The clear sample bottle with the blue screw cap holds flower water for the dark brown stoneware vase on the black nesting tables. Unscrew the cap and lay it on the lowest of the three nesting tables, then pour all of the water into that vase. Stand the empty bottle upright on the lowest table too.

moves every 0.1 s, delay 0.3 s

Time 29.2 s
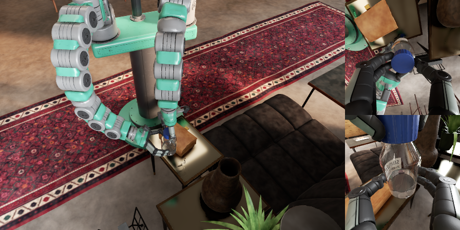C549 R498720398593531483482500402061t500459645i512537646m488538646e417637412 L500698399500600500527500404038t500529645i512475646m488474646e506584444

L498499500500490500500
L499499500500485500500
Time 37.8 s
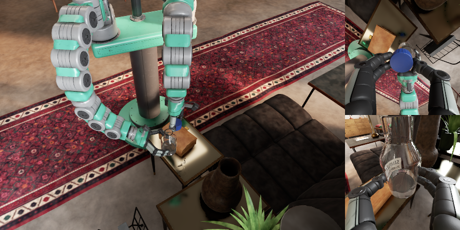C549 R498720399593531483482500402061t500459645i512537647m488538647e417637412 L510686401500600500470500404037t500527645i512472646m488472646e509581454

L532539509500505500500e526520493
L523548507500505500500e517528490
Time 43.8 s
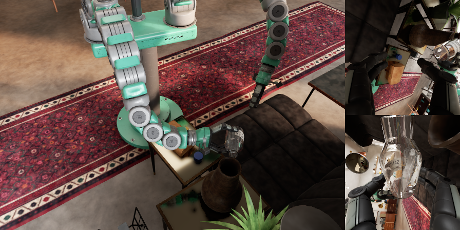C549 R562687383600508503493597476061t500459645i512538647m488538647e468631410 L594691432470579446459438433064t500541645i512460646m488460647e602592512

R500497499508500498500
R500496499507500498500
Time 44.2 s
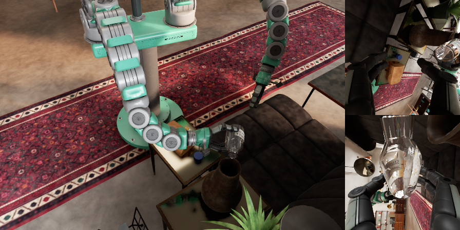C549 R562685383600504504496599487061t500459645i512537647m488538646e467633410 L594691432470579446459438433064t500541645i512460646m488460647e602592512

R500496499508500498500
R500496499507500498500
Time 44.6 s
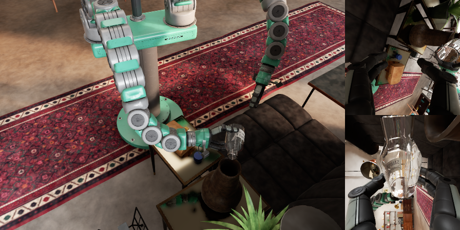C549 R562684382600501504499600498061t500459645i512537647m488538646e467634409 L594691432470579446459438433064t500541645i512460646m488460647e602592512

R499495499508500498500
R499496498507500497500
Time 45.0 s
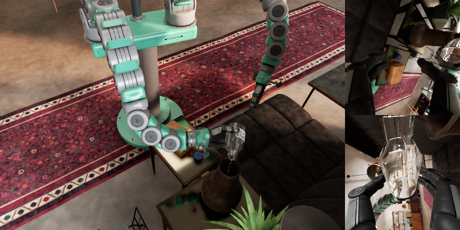C549 R562682382600498504502600508061t500459645i512537647m488538646e466635409 L594691432470579446459438433064t500541645i512460646m488460647e602592512

R499495497508500498500
R499495497508500498500
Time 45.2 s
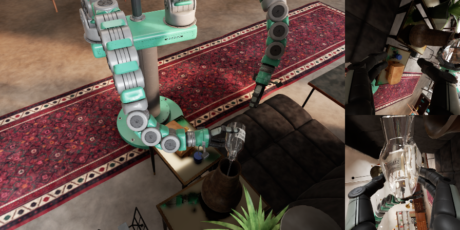C549 R561681381600496504504599513061t500459645i512537647m488538646e466635409 L594691432470579446459438433064t500541645i512460646m488460647e602592512

R499496497508500498500
R499495497509500498500
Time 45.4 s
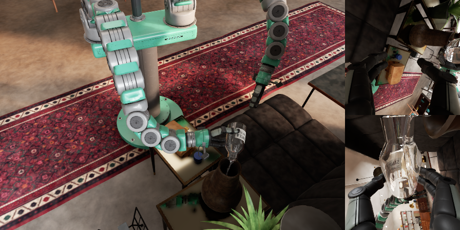C549 R561680381600493504506598520061t500459645i512537647m488538646e466636409 L594691432470579446459438433064t500541645i512460646m488460647e602592512

R499493496510500497500
R499492494512500496500
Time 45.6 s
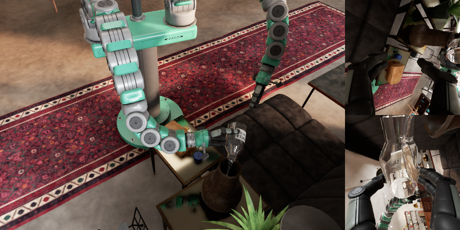C549 R561679380600492503507597524061t500459645i512537647m488538646e466636409 L594691432470579446459438433064t500541645i512460646m488460647e602592512

R499492493513500496500
R498491493514500496500
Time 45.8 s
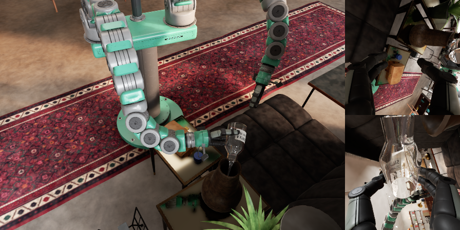C549 R561678379599490503509594532061t500459645i512537647m488538646e465637409 L594691432470579446459438433064t500541645i512460646m488460647e602592512

R498490492514500496500
R498491492514500496500
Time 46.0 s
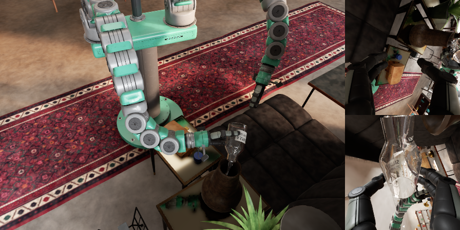C549 R561677378599487502511591541061t500459645i512537647m488538646e465638408 L594691432470579446459438433064t500541645i512460646m488460647e602592512

R498492491513500496500
R498493492512500497500
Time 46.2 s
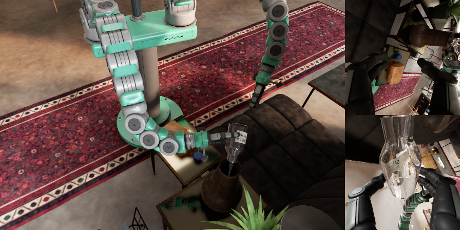C549 R560675377599485501513587548061t500459645i512537647m488538646e465638408 L594691432470579446459438433064t500541645i512460646m488460647e602592512

R498495493510501498500
R499497495507501498500
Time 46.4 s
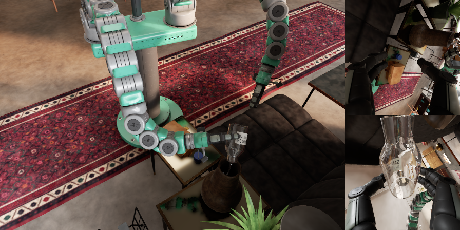C549 R560673375598481499516579559061t500459645i512537647m488538646e465639408 L594691432470579446459438433064t500541645i512460646m488460647e602592512

hold
R500499500
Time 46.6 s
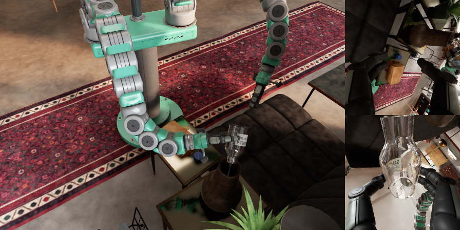C549 R559671373598479497518574565061t500459645i512537647m488538646e465639408 L594691432470579446459438433064t500541645i512460646m488460647e602592512

hold
hold
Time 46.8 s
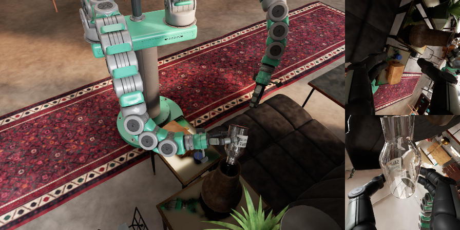C549 R559671372598478495519571568061t500459645i512537647m488538646e465639408 L594691432470579446459438433064t500541645i512460646m488460647e602592512

hold
R500501501497500501500
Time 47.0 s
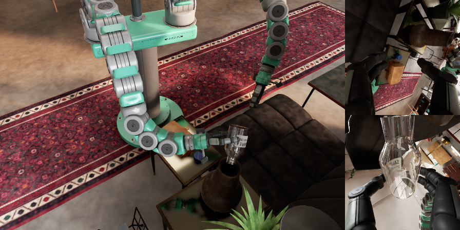C549 R559671372597478495519571568061t500459645i512537647m488538646e465639408 L594691432470579446459438433064t500541645i512460646m488460647e602592512

R501502503494500502500
R502504505489500503500
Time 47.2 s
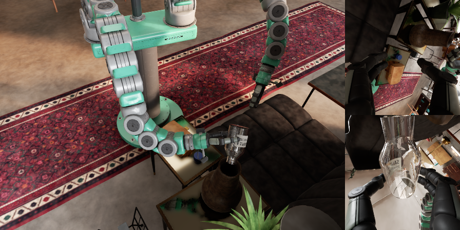C549 R559671372597478495519571568061t500459645i512537647m488538646e465639408 L594691432470579446459438433064t500541645i512460646m488460647e602592512

R502505508485500504500
R502506509483500505500
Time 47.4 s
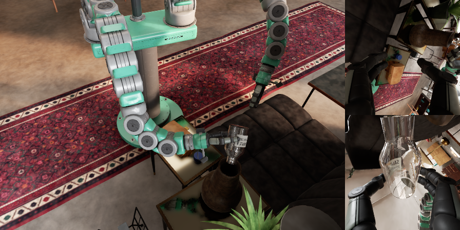C549 R559671372598479496519573566061t500459645i512537647m488538646e465639408 L594691432470579446459438433064t500541645i512460646m488460647e602592512

R502507510482499505500
R501508509481499505500
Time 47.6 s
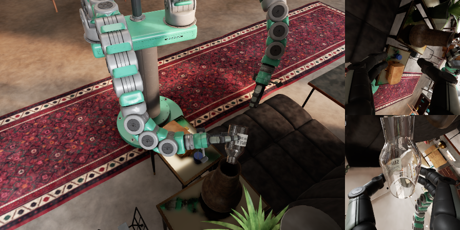C549 R560672374598481498517579559061t500459645i512537647m488538646e465639408 L594691432470579446459438433064t500541645i512460646m488460647e602592512

R499508509481500505500
R497507508481500505500
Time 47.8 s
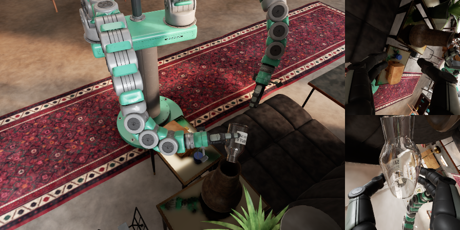C549 R560674376599484500514586549061t500459645i512537647m488538646e465637408 L594691432470579446459438433064t500541645i512460646m488460647e602592512

R495507507481500505500
R492507506481499505500
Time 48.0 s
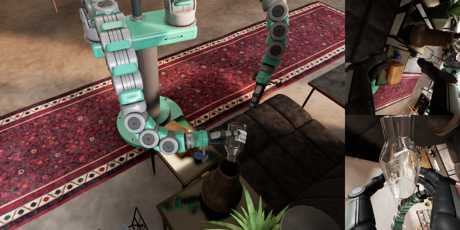C549 R560676378599488502510593536061t500459645i512537647m488538646e465636408 L594691432470579446459438433064t500541645i512460646m488460647e602592512

R490507505481499504500
R488508504481499504500
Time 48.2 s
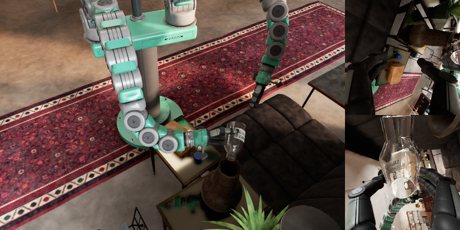C549 R559677379600492503507597523061t500459645i512537647m488538646e465635408 L594691432470579446459438433064t500541645i512460646m488460647e602592512

R487508504481499505500
R485508503481499505500
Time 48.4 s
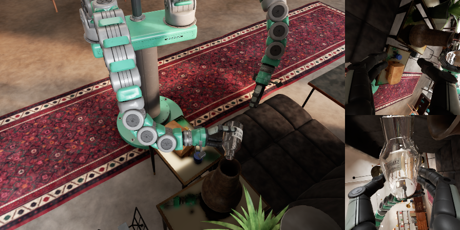C549 R558679381600495504504599513061t500459645i512537647m488538646e463633408 L594691432470579446459438433064t500541645i512460646m488460647e602592512

R484508503481499504500
R483510504481499504500
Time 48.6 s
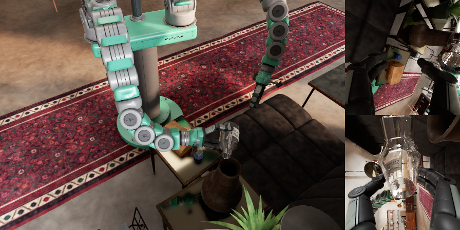C549 R555681382600500505500600496061t500459645i512537647m488538646e462631408 L594691432470579446459438433064t500541645i512460646m488460647e602592512

R482511504482499504500
R482512502482499504500
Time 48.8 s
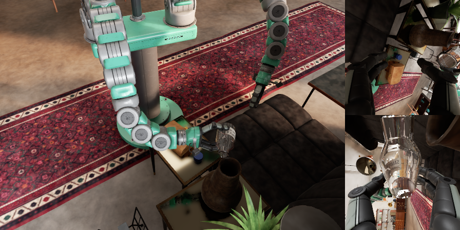C549 R552683382600505505497598482061t500459645i512537647m488538646e459629408 L594691432469579446459438433064t500541645i512460646m488460647e602592512

R482513501481499505500
R482515502480499505500
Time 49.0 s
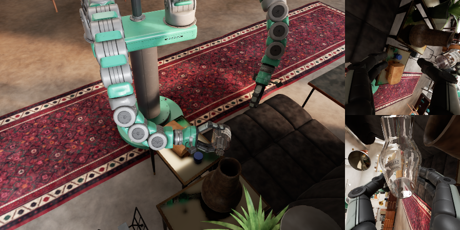C549 R548685383600508505494595469061t500459645i512537647m488538646e457628407 L594691432469578446459438433064t500541645i512460646m488460647e602592512

R482517503481499504500
R482520503481499504500
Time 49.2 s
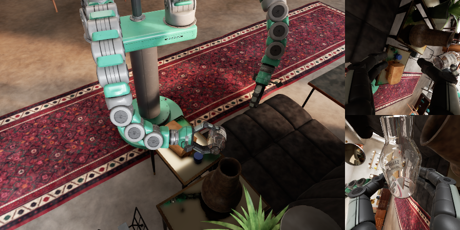C549 R545687384599511504492591460061t500459645i512537647m488538646e454627407 L594691432469578446459438433064t500541645i512460646m488460647e602592512

R482522503481499505500
R482525503481499505500
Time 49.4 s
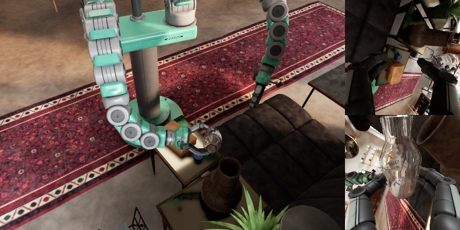C549 R540692384599516503488582444061t500459645i512537647m488538646e452626407 L594691432469578446459438433064t500541645i512460646m488460647e602592512

R482528503481499504500
R482531502481499504500e490516498
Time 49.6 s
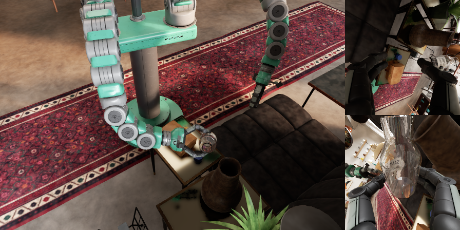C549 R536696385598519501486573433061t500459645i512537647m488538646e450627408 L594691432469578446459438433064t500541645i512460646m488460647e602592512

R483533503481499505500
R482536504482499505500
